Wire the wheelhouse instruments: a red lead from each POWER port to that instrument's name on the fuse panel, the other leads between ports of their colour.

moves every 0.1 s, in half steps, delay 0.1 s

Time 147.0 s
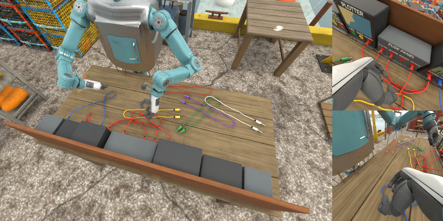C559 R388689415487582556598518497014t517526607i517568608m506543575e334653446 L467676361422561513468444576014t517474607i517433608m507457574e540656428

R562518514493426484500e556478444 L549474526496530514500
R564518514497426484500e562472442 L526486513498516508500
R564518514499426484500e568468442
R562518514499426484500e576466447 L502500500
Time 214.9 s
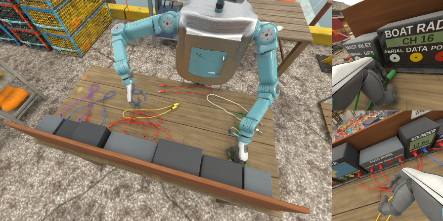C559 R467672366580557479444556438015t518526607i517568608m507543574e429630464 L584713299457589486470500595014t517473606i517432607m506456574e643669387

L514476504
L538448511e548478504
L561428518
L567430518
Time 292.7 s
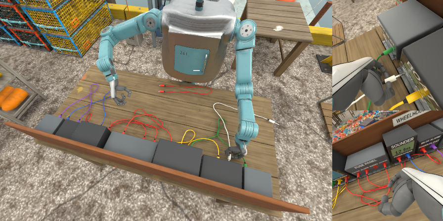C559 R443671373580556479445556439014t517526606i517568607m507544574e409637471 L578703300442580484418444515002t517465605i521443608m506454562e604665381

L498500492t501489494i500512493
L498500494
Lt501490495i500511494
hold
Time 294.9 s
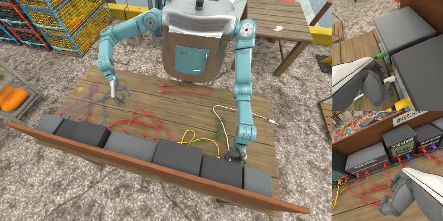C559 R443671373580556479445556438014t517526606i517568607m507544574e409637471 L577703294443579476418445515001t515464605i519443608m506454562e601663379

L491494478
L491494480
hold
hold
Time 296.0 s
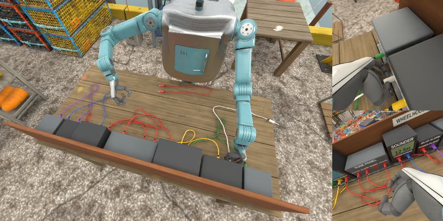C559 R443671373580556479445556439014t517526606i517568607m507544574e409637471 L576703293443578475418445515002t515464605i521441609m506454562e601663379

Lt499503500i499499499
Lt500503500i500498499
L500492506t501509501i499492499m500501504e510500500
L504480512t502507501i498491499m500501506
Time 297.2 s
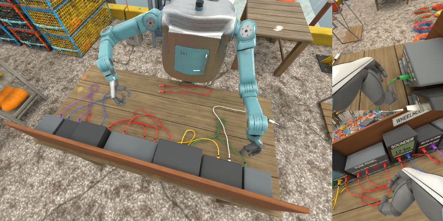C559 R443672373580556479445556439014t517526606i517568607m507544574e409637471 L608694300470585457409461485014t517473606i517432608m506457574e614665385

L619500540501460478500
L619500546503462478500
L618500548505462480500
L618502550505462480500
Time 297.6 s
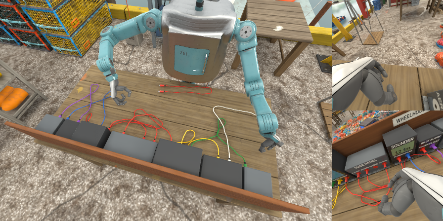C559 R443671373580556479445556438014t517526606i517568607m507544574e409637471 L634694309497588454412475459014t517473606i517432608m506457574e624666390

L614504556507466480500
L608504564507468482500e547494532
L604504572507470484500
L601506577508470486500
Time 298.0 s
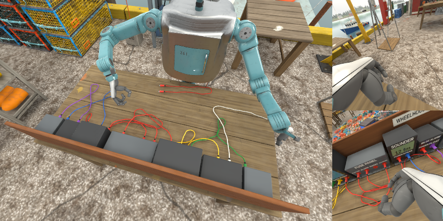C559 R443671373580556479445556438014t517526606i517568607m507544574e409636471 L656694321516589458421486440014t517473606i517432608m506457574e633665397

L599508577508472486500
L598508575508472486500
L580506561508478490500
L555504544506484494500
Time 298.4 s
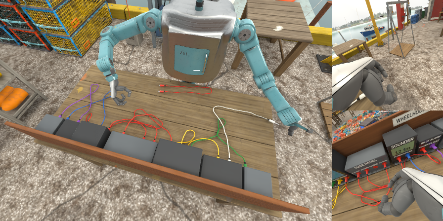C559 R443671373580556479445556438014t517526606i517568607m507544574e409637471 L677696337532589468434497425014t517473606i517432608m506457574e640664405

L527502523504492496500
hold
L500500500
hold
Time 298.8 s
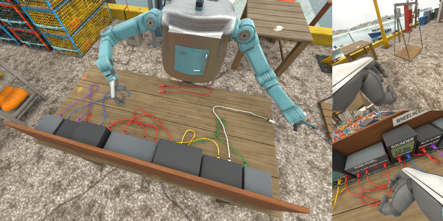C559 R443671373580556479445556439014t517526606i517568607m507544574e409637471 L683696342536589472438500421014t517473606i517432608m506457574e641664406

hold
B499496500
B495486500
B490473500
B485461500
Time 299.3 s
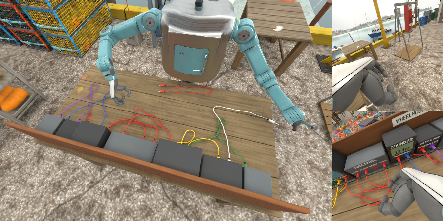C559 R438671376580557480444556439014t517526606i517568607m507544574e403637475 L678697345535589472438500421014t517473606i517432608m506457574e636664409

B481452500
B480448501
B481449501
B483454500
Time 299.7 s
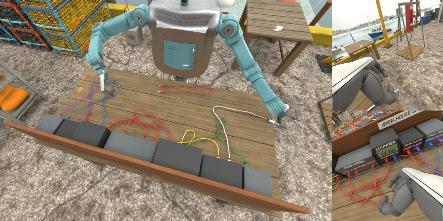C559 R419671391580556480445556438014t517526606i517568607m507544574e384636488 L658696360536589472438500421014t517473606i517432608m506457574e617664424

B486463500
B490475500
B495489500
hold
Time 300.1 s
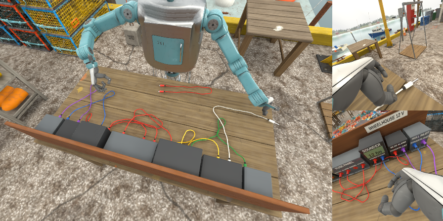C559 R408672398580556479445556438014t517526606i517568607m507544574e373636496 L647696367536589472438500421014t517473606i517432608m506457574e606664431

hold
hold
hold
hold
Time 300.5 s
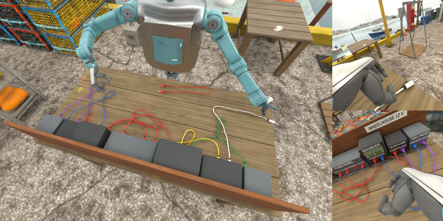C559 R409671398580556480445556438014t517526606i517568607m507544574e374636496 L648696367536589472438500421014t517473606i517432608m506457574e607664431

hold
L510514490500498500500
L523528481500494500500
L535546467500492500500
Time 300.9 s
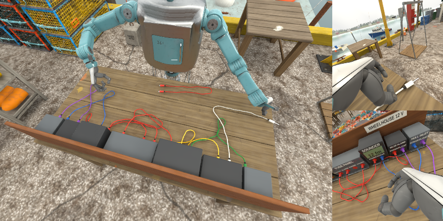C559 R409671398580556480445556438014t517526606i517568607m507544574e374637496 L650698366536589473439500421014t517473606i517432608m506457574e606663428

L543558459500490500500
L537554465
L525542477498496500500
L514528488
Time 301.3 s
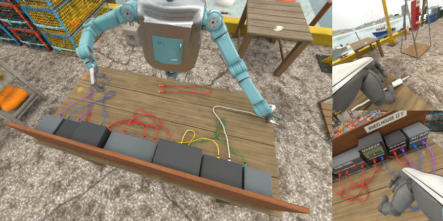C559 R409672398580556480445556438014t517526606i517568607m507544574e374637496 L657709359537589475444500417014t517473606i517432608m506457574e601659417

L508516494
hold
hold
L500500500
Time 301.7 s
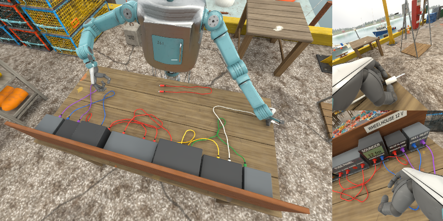C559 R409671398580556480445556438014t517526606i517568607m507544574e374636496 L659712357537589475444500417014t517473606i517432608m506457574e601658415

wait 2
L502500498t501496501i501505500
L504500498
Lt501496500i501505500
Li500505500
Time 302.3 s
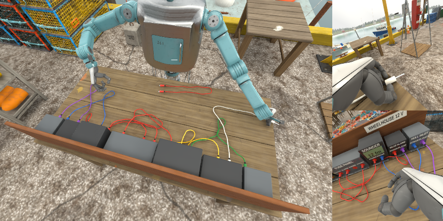C559 R409671398580556480445556438014t517526606i517568607m507544574e374636496 L659712357537589475444500417008t518470607i518437608m506457574e600657414

Li500505500
Lt500498500i501505500
Lt500497500i501506500
Lt500497500i501506500
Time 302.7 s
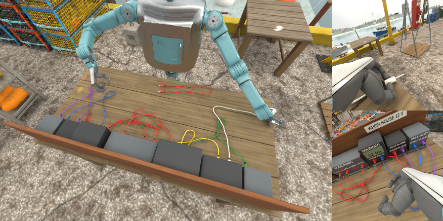C559 R409671398580556480445556438014t517526606i517568607m507544574e374637496 L659712357537589475444500417003t518468607i519442608m506457574e600657414

Lt500500499i500501499
Lt501492495i502508494m500500499
L500496498t502482490i503516488m500500497
L500484498t503476485i505521483
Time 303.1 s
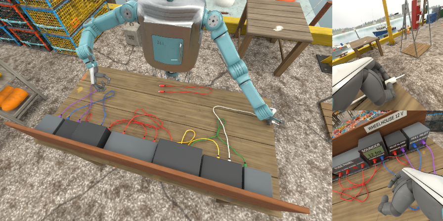C559 R409671398580556480445556438014t517526606i517568607m507544574e374637496 L659712357537589475444500417002t518467606i520443608m506457573e601657414

L498462500t502480487i503519486m500500497
L498444504t502482489i503517489m500500497
L496424504t501486492i503513493m500500497
L494414504t501488493i502512494m500500497
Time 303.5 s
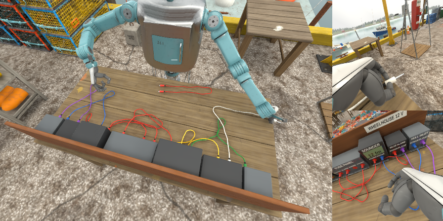C559 R409671398580556480445556438014t517526606i517568607m507544574e374637496 L659703357537589475444500417002t518467607i519443608m506457570e604657417

L496426504t501486492i503513492m500500497
L498450502t501484490i503515490m500500497
L500474500m500500497
Lt501488493i503512493m500500497
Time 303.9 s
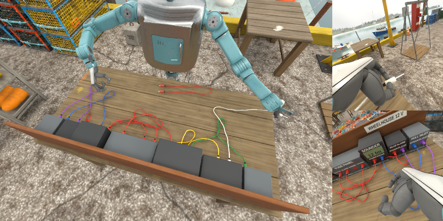C559 R409671398580556480445556438014t517526606i517568607m507544574e374637496 L658689358537589475444500417002t518467607i519443609m506456566e606655418

hold
Lm500499498
hold
hold
